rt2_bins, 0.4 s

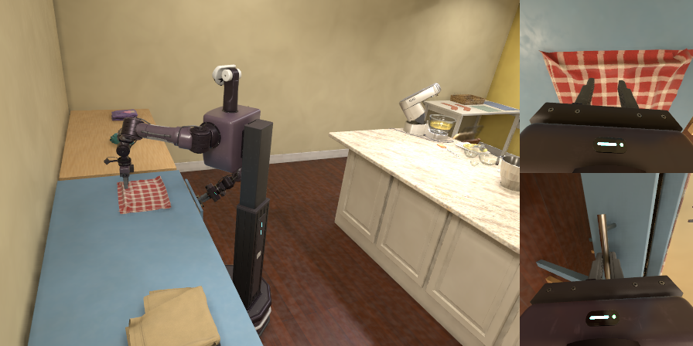R 330 -150 710, 56 66 -50, 33 38 86, 12. L 579 190 892, 0 0 -100, 68 -74 0, 44. Base. Camera -808 1471 1846, 38 -82 -42, -89 -45 8

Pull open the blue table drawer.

0 108 104 128 128 128 128 255 128 128 128 128 128 128 154 128 128 128
